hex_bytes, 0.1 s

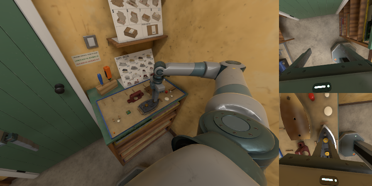R 117 539 486, -1 100 0, 33 0 -94, 25. L -533 478 89, 0 100 0, 83 0 56, 128. Base. Head -34 44. Camera 621, 0 70 71, 100 0 0

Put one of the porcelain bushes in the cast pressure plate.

8BD7857F58097FFA17CEA800800800800800800000800800800800800
